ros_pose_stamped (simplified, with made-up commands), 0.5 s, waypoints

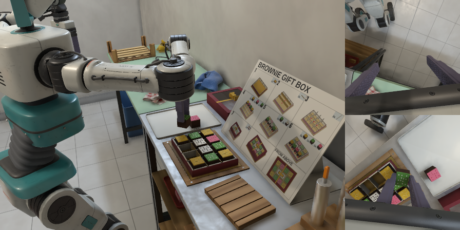R 393 -332 104, 0 0 -100, 95 30 0, 33. L 330 290 237, 0 0 -100, 0 100 0, 128. Base. Camera -307 -999 620, 62 64 -47, 69 -72 -8
right_pose: {position: {x: 0.3934, y: -0.3322, z: 0.1044}, orientation: {x: 0.590, y: 0.807, z: -0.001, w: 0.000}}
right_gripper: {position: 0.0332}
left_pose: {position: {x: 0.3297, y: 0.2904, z: 0.2367}, orientation: {x: 0.000, y: -1.000, z: 0.001, w: 0.001}}
left_gripper: {position: 0.1280}
base: {forward: 0.0000, left: 0.0000, turn_left: 0.000}

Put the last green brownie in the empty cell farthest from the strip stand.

right_pose: {position: {x: 0.3490, y: -0.3770, z: 0.0982}, orientation: {x: 0.791, y: 0.612, z: 0.000, w: -0.002}}
right_gripper: {position: 0.0329}
left_pose: {position: {x: 0.3300, y: 0.2906, z: 0.2366}, orientation: {x: 0.000, y: -1.000, z: 0.001, w: 0.001}}
